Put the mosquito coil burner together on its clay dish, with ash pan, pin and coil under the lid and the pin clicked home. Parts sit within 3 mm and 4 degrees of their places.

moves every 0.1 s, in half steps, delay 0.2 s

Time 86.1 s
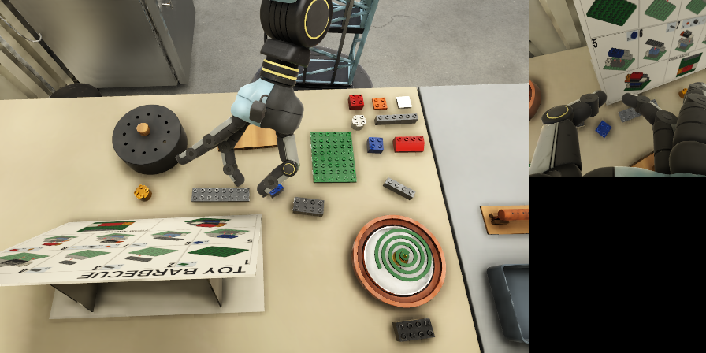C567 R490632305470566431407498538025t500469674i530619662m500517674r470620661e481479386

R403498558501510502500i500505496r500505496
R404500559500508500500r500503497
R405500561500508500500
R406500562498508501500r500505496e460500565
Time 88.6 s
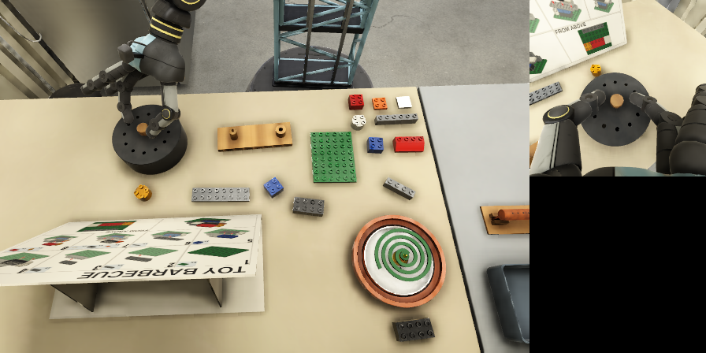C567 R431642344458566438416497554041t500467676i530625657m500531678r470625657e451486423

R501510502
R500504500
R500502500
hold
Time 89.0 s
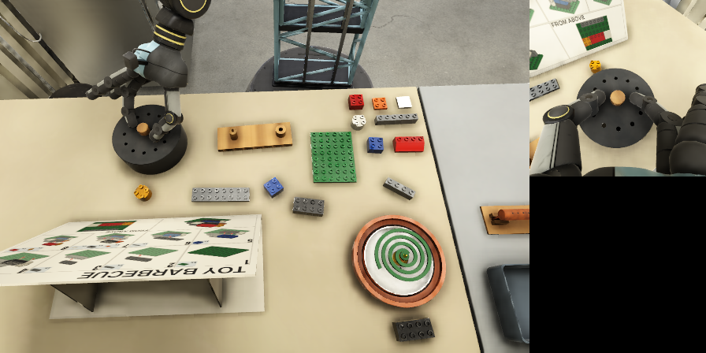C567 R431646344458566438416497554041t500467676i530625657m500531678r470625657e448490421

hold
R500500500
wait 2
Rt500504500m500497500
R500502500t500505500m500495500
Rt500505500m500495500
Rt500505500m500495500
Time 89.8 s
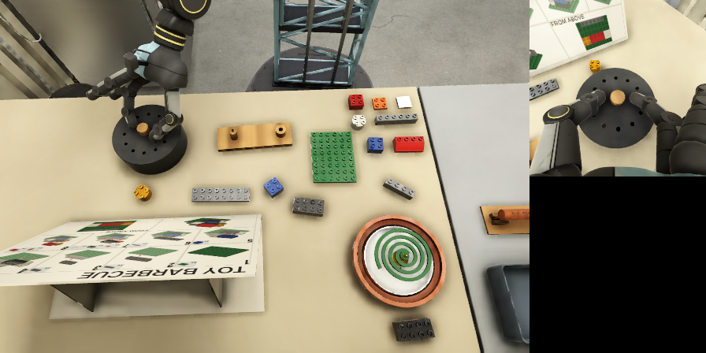C567 R431646344458566438416497554040t500467676i530625657m500531678r470625657e447490421

Rt500505500m500495500
Rt500505500m500495500
Rt500505500m500495500
Rt500505500m500495500
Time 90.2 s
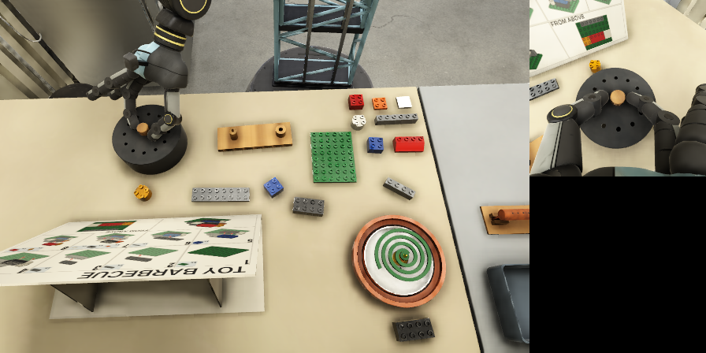C567 R431646344458566438416497554030t500472676i530625657m500525678r470625657e447491421

Rt500501500m500499500
Rt500510496i500497502m500484494r500497503
Rt500520491i500494505m500469485r500493506
Rt500524489i500493506m500464481r500493506
Rt500518493i500492506m500472488r500492506
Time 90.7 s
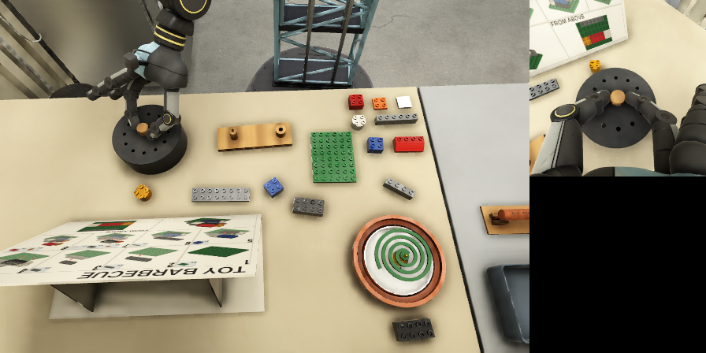C567 R431646344458566438416497554021t500476676i530624658m500521678r470624657e447491421

R501496502t500515494i500492506m500476489r500492506
R501486502t500516494i500492506m500474489r500492506
R502470499t500518492i500492505m500471486r500492505
R503450497t500522490i500492505m500465482r500492505
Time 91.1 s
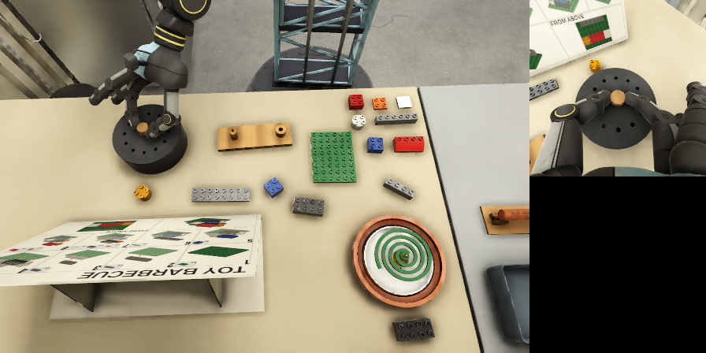C567 R431646344458566438416497554019t500478675i530616664m500520678r470616664e447491421

R508432494t500526488i500492505m500460478r500493504
R514412489t500530486i500492505m500456474r500492504
R526404479500496500500t500533483i500493504m500451469
R539402469t500536480i500496502m500447464r500494503
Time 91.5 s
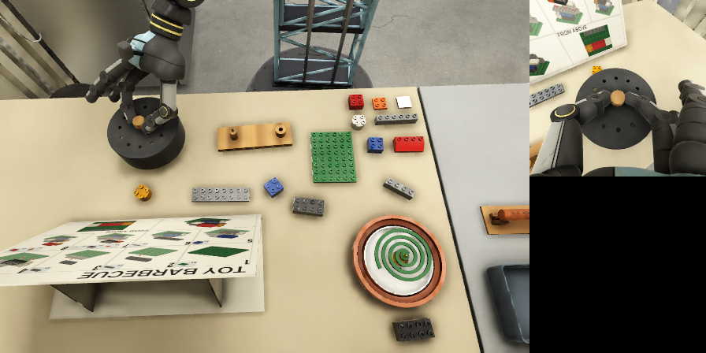C567 R431637343458566438416497554018t500478675i530605671m500520677r470605671e454482423

R550408460500494500500r500494503
R559416452500494500500i500498501
R567426449498492501500t500535481
R574436445498492501500
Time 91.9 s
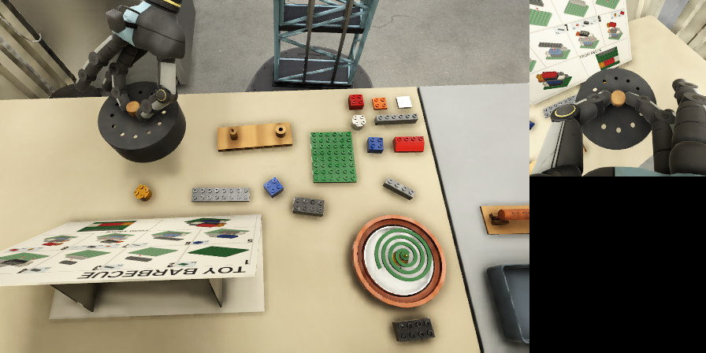C567 R437621339459566437415497553018t500479675i530599675m500520677r470598675e473466426

R580446443500490500500
R584454442500490500500
R587460443500490500500
R590468443500490500500
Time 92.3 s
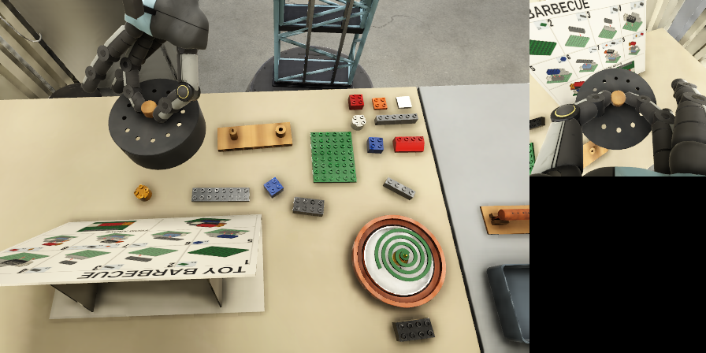C567 R451606329462565435413497548018t500479675i530597676m500520677r470595676e490457424

R593474443500490500500
R597482445500490500500
R598488447499490498500
R599492448499490498500
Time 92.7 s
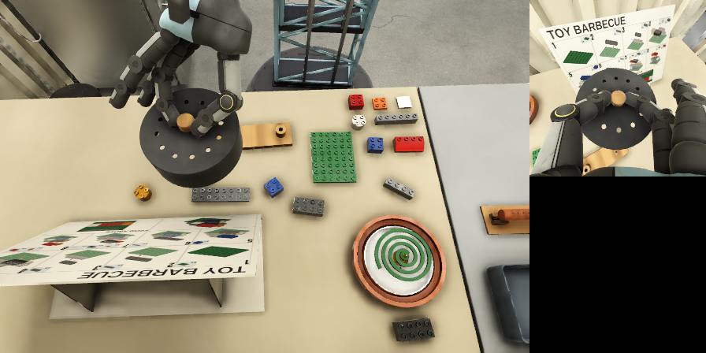C567 R472599316467566432409497541018t500479675i530597676m500520677r470595676e502453420

R599498451500490500500
R600504453500490500500
R602510454500490500500
R600516458500490500500
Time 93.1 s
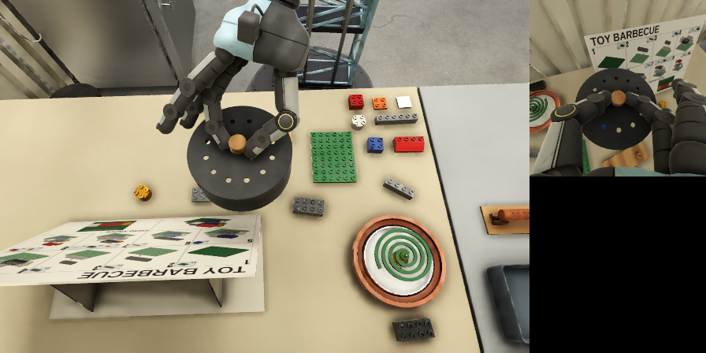C567 R492597305471566430407497536018t500479675i530597676m500520677r470595676e510453413

R600524461500490500500e505524442
R598532462499490498500
R595542465499492498500
R591552470500492500500
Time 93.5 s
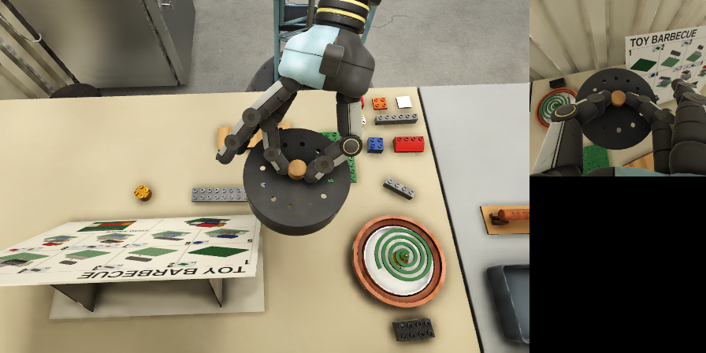C567 R513600296476566429404497529018t500479675i530597676m500520677r470595676e513456403

R582564475500492500500
R563572480
R541570487499496498500
R523560494
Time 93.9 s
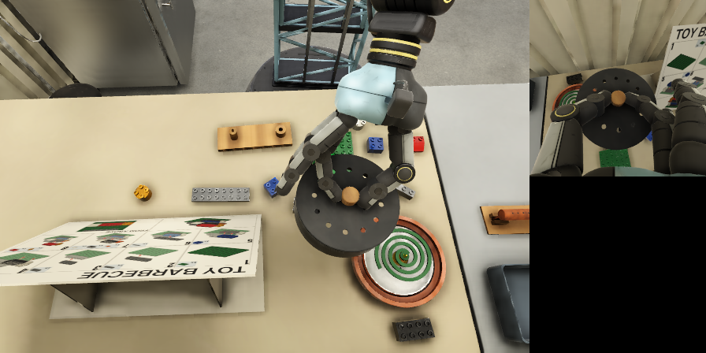C567 R531611290480566428403497524018t500479675i530597676m500520677r470595676e513464387

R510540500
R501522502
R501508502
hold
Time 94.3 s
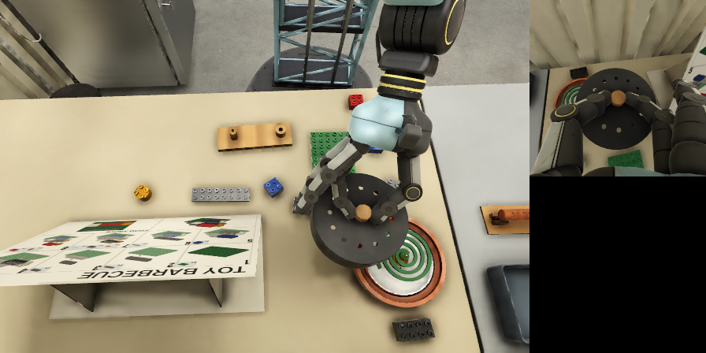C567 R537623288481566427403497523018t500479675i530597676m500520677r470595676e511475373

R500500500
hold
hold
hold
R507498497
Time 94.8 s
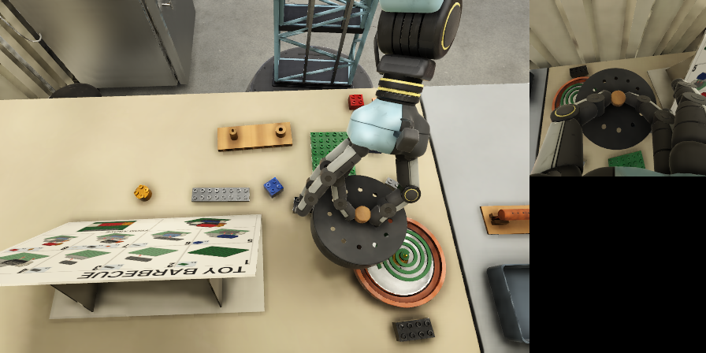C567 R537625288482566427403497522018t500479675i530597676m500520677r470595676e510476372

R520500489501498502500
R539502479
R556502470500496500500
R569502465500496500500
R574502461498496501500
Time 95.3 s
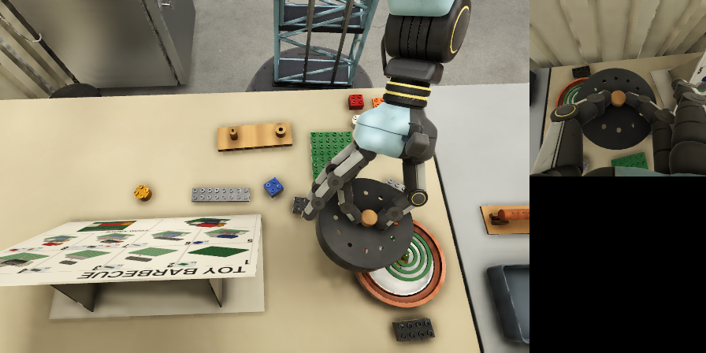C567 R540625287482566427402497522018t500479675i530597676m500520677r470595676e513476370

R574506461498496501500
R565516466500496500500e522530464
R541528477e508536462
R520538489499498498500e500540464
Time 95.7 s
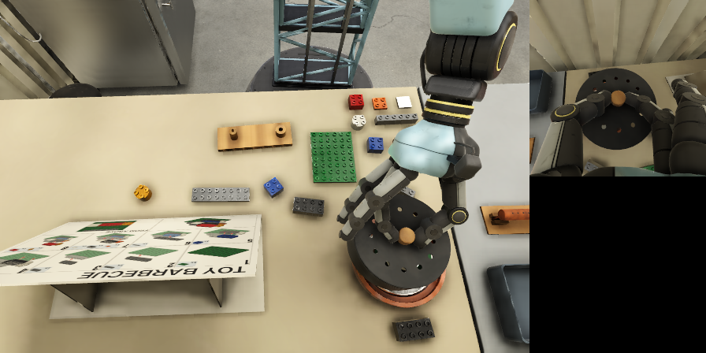C567 R555626278483565426402496519018t500479675i530597676m500520677r470595676e521480364

R506542498499498498500
R500538500
R498528501
R501520502
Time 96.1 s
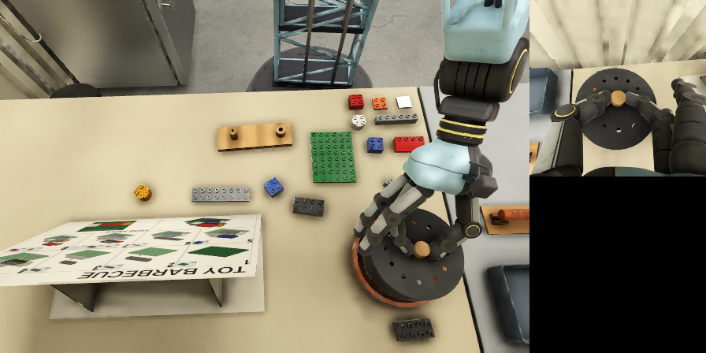C567 R561632275485566426402497518018t500479675i530597676m500520677r470595676e522488357

R501512502
R500510500
R498510501
R500510503
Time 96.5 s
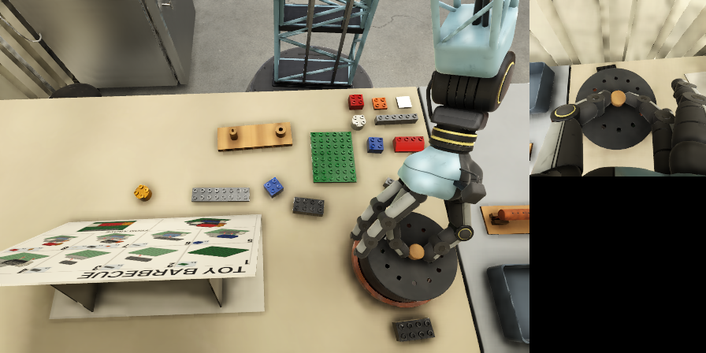C567 R561638275485566426402497517018t500479675i530597676m500520677r470595676e521492353

R501510502
R500508500
R500506500
hold
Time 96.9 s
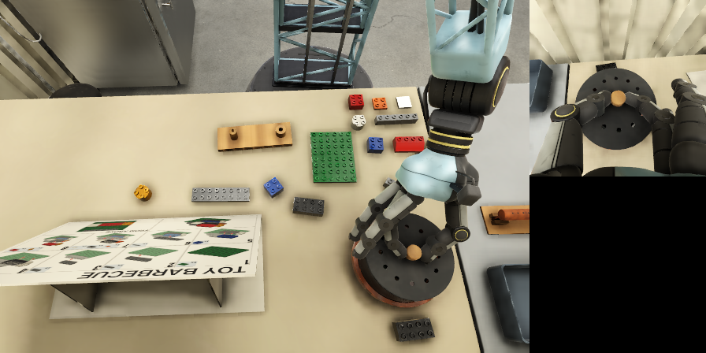C567 R561640275485565426402497517018t500479675i530597676m500520677r470595676e521494352

hold
R500504500t500518493m500469486
Rt500499500m500499500
Rm500500501
Rm500501500
Rt500499500
Rm500500499
Rt500495500i500502499m500503499r500502499
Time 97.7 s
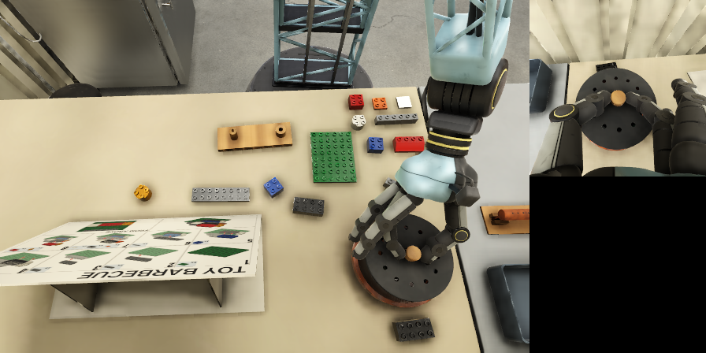C567 R561641275485565426402497517022t500477675i530597676m500523678r470595676e521495351

Rt500488501i500514492m500509500r500516492
Rt500483501i500520487m500512500r500520488
Rt500483501i500520487m500508500r500520487
R501504502t500485501i500514490r500511491
R501502502t500488501i500509493r500510492
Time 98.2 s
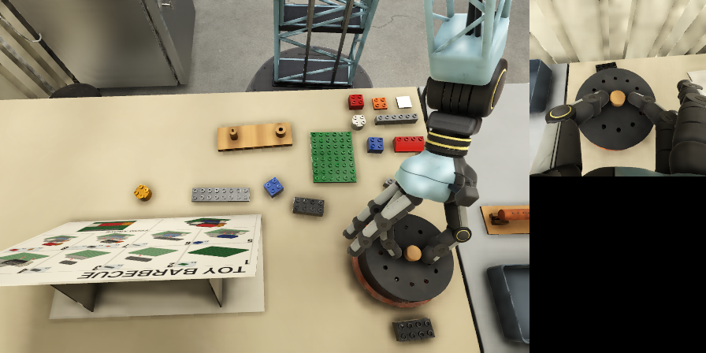C567 R561641275485565426402497517032t500473674i530605672m500528678r470605672e521495351

R501496502r500509492
R502484499t500494501i500502498r500509492
R502470499t500501501r500505496
R501456504t500507500r500505496
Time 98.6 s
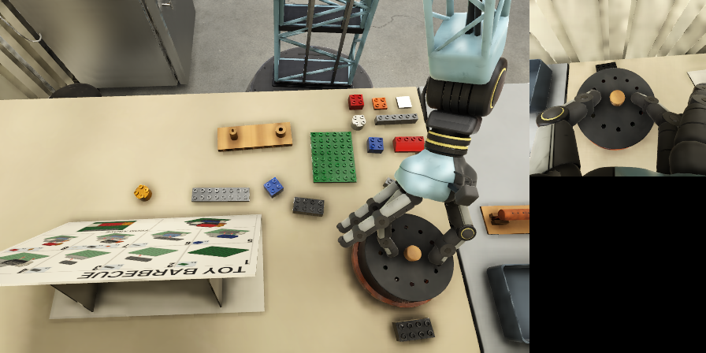C567 R561641275485565426402498517052t500459675i530623659m500534678r470618663e521494352

R503448513t500509500i500503497r500503498
R504442527
R509438549499502498500
R511440565500504497500
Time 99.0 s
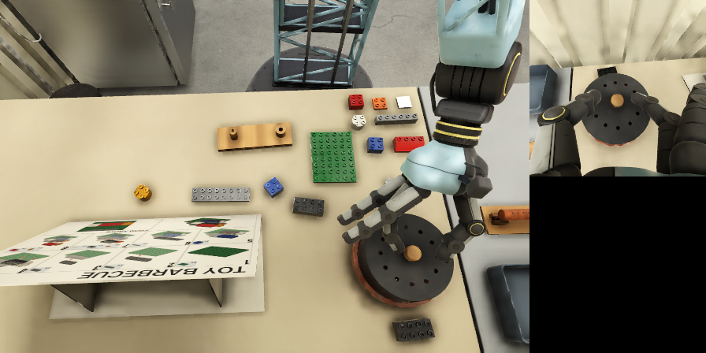C567 R562633276485565426402497517050t500460676i530622660m500534678r470624657e522487357

R515448573
R514460566500502497500
R511472555
R507482538499502498500
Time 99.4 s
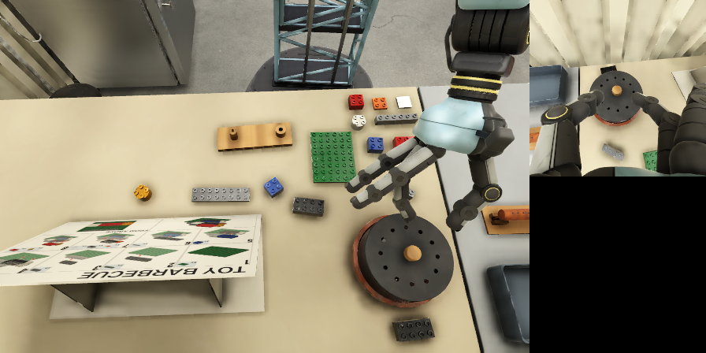C567 R564621288485566426402499519047t500464676i530622659m500534678r470625657e525475368

R505490522500502500500
R503496510
hold
hold
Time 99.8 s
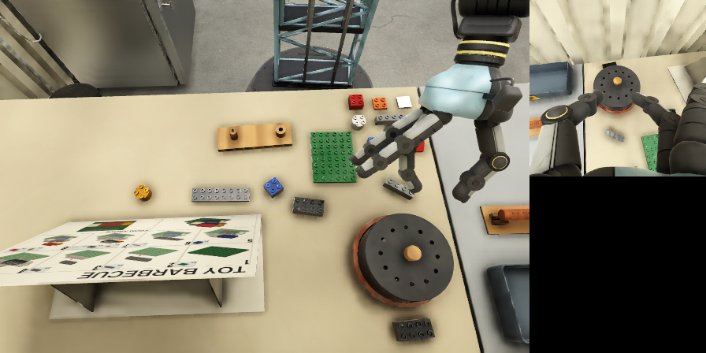C567 R566617297485565426402500520047t500464676i530622659m500534678r470625657e527470374

R500498500
hold
hold
hold
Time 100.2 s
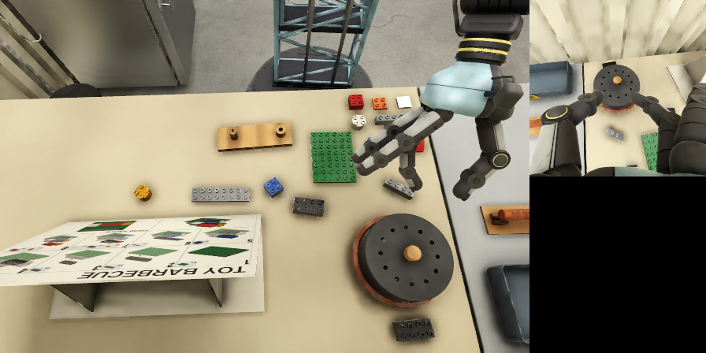C567 R566616297485565426402500520047t500464676i530622659m500534678r470625657e527470375

hold
hold
hold
hold
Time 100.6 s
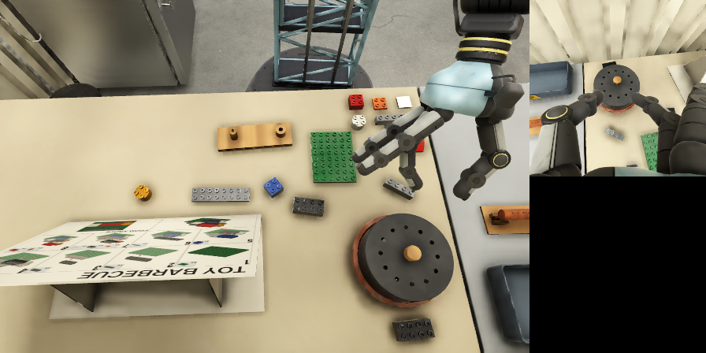C567 R566616297485565426402500520047t500464676i530622659m500534678r470625657e527470375

hold
hold
hold
hold
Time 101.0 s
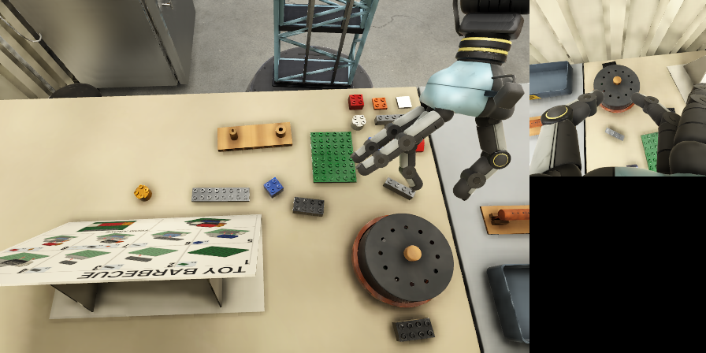C567 R566616297485565426402500520047t500464676i530622659m500534678r470625657e527470375

done
